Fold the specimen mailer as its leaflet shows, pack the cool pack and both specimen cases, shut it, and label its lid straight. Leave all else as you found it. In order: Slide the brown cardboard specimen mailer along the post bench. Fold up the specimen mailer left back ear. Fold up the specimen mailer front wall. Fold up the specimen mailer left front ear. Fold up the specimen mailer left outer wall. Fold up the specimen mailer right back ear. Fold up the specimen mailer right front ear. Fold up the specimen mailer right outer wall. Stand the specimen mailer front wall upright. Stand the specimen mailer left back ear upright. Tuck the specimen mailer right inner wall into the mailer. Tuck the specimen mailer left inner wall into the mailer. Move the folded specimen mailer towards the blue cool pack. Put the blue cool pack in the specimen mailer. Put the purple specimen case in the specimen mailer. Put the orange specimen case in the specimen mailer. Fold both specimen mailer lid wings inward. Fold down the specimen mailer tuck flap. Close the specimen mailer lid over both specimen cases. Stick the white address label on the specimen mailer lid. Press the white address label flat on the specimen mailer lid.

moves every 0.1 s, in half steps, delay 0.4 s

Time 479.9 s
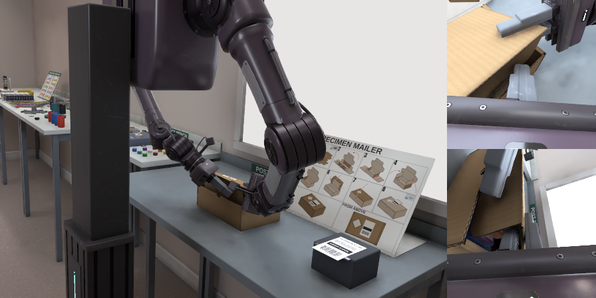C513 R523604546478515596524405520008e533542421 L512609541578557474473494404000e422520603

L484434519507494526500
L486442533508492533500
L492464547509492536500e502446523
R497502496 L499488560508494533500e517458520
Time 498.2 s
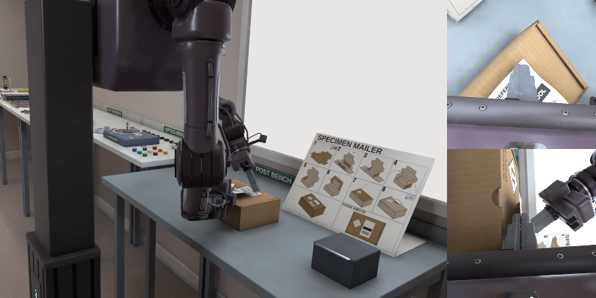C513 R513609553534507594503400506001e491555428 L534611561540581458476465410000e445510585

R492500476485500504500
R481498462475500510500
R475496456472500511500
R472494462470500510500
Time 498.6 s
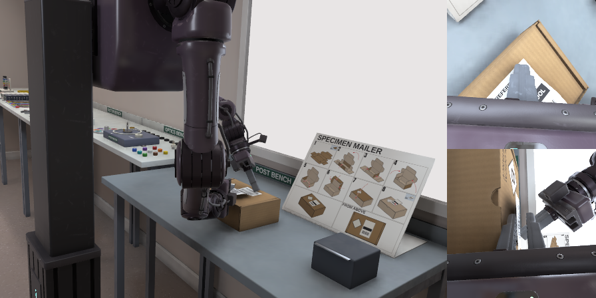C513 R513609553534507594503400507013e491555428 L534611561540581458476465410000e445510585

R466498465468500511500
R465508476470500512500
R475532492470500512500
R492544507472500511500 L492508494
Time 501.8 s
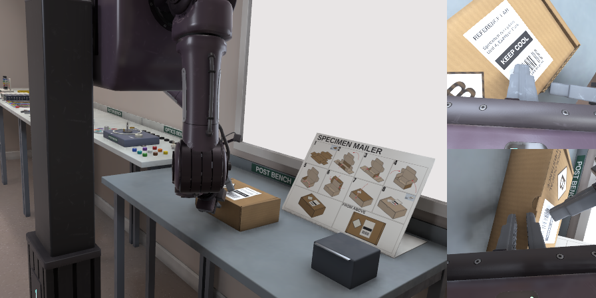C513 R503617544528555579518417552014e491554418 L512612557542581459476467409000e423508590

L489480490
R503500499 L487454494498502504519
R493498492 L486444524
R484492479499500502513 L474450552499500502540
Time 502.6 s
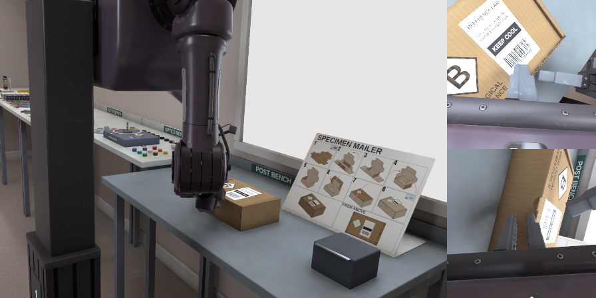C513 R502617543528556578519417553013e491554417 L507603560540582458476466409000e419504592

R531448420 L473462554
R529450425 L481474538
R521462441 L490486520
R514472458
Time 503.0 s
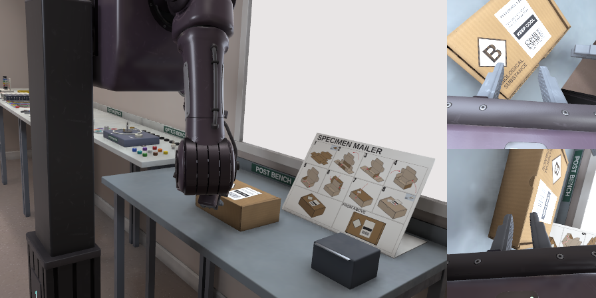C513 R506608530527557578519417553030e494550404 L500593575540582458476465409050e410496593

R507484477 L499500497
R504494491
hold
hold
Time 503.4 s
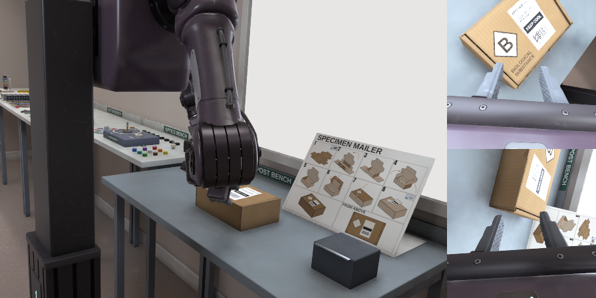C513 R511598516527557578519418553050e501541388 L496588583540582458476465409050e406492593

hold
hold
L500498496
L503496495
hold
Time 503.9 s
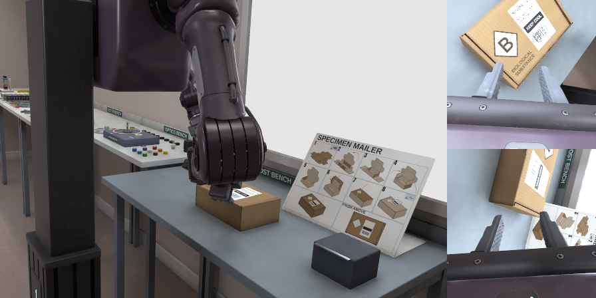C513 R512597514527557578519418553050e502539386 L496588583540582458476465409050e406492593

hold
hold
hold
hold
hold
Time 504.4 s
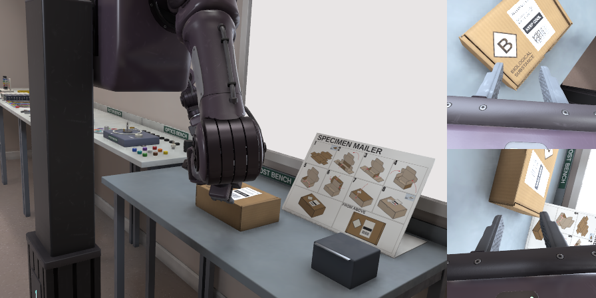C513 R512597514527556578519417553050e502539386 L497588582540582458476465409050e406492593

hold
hold
hold
hold
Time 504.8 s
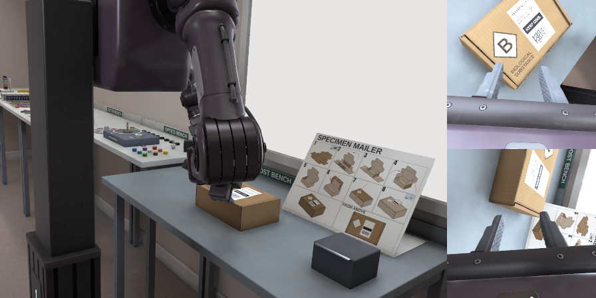C513 R512597514527557578519417553050e502539386 L497588582540582458476465409050e406492593

hold
hold
hold
hold
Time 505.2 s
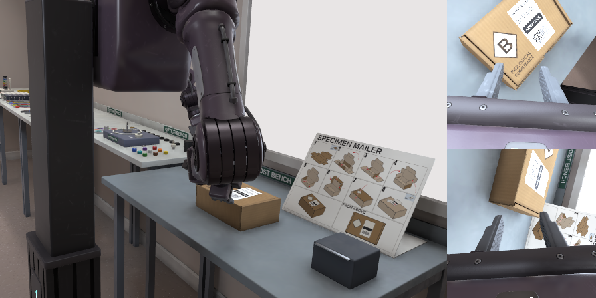C513 R512597514527557578519417553050e502539386 L497588582540582458476465409050e406492593

done
